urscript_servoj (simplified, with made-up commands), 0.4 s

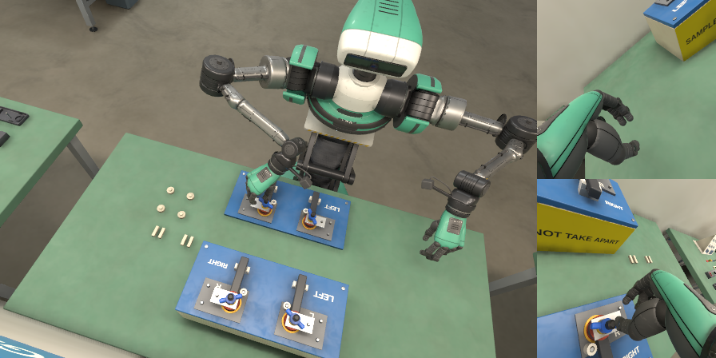R joints 124 52 -108 121 -111 97 -69, 489 -211 114, -1 0 -100, 71 -70 -1, 11, tips 15 28 125, 15 66 126, 6 43 72, -10 40 66, -21 39 58. L joints 143 80 -122 121 76 -67 44, 501 302 152, 1 -1 -100, -100 0 -1, 32, tips 15 -23 124, 24 -70 126, 6 -70 126, -10 -40 66, -21 -39 60. Torso joints 206. Base. Camera 947 -126 990, -52 -8 -85, -27 96 8
right: servoj([2.1563, 0.9095, -1.8934, 2.1166, -1.9457, 1.6908, -1.2081])
right: rq_move(225)
right: set_thumb([0.015, 0.028, 0.125])
right: set_index([0.015, 0.066, 0.126])
right: set_middle([0.006, 0.043, 0.072])
right: set_ring([-0.010, 0.040, 0.066])
right: set_little([-0.021, 0.039, 0.058])
left: servoj([2.4898, 1.3975, -2.1263, 2.1157, 1.3349, -1.1659, 0.7697])
left: rq_move(170)
left: set_thumb([0.015, -0.023, 0.124])
left: set_index([0.024, -0.070, 0.126])
left: set_middle([0.006, -0.070, 0.126])
left: set_ring([-0.010, -0.040, 0.066])
left: set_little([-0.021, -0.039, 0.060])
set_torso([0.206])
set_base([0.000, 0.000, 0.0000])

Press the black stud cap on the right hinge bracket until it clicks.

right: servoj([2.1533, 0.9099, -1.8962, 2.1234, -1.9504, 1.6912, -1.2005])
right: rq_move(224)
right: set_middle([0.006, 0.043, 0.074])
right: set_little([-0.021, 0.039, 0.059])
left: set_thumb([0.015, -0.022, 0.124])
left: set_index([0.024, -0.069, 0.126])
left: set_ring([-0.009, -0.040, 0.065])
set_base([0.000, 0.000, -0.0001])
